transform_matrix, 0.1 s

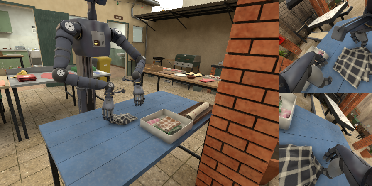R 441 -171 45, 0 -1 -100, 71 -70 1, 25, tips 15 27 125, 21 66 125, 4 67 125, -13 67 122, -28 70 110. L 502 24 113, 4 -9 -99, -79 60 -9, 44, tips 15 -17 124, 21 -76 125, 4 -76 125, -13 -77 122, -28 -79 109. Base. Camera 1106 -750 529, -56 76 -32, 79 61 4
right matrix: 0.703 0.711 0.003 0.441 0.711 -0.703 -0.009 -0.171 -0.005 0.008 -1.000 0.045; gripper: 0.025; thumb: 0.015 0.027 0.125; index: 0.021 0.066 0.125; middle: 0.004 0.067 0.125; ring: -0.013 0.067 0.122; little: -0.028 0.070 0.110
left matrix: -0.607 -0.793 0.039 0.502 -0.793 0.602 -0.095 0.024 0.052 -0.088 -0.995 0.113; gripper: 0.044; thumb: 0.015 -0.017 0.124; index: 0.021 -0.076 0.125; middle: 0.004 -0.076 0.125; ring: -0.013 -0.077 0.122; little: -0.028 -0.079 0.109
base: 0.000 0.000 0.000

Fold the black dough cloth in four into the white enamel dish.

right matrix: 0.708 0.706 0.002 0.440 0.706 -0.708 -0.009 -0.171 -0.005 0.008 -1.000 0.032; gripper: 0.023; thumb: 0.015 0.028 0.125; little: -0.028 0.069 0.110
left matrix: -0.608 -0.793 0.039 0.502 -0.793 0.602 -0.095 0.024 0.052 -0.088 -0.995 0.113; middle: 0.004 -0.077 0.125
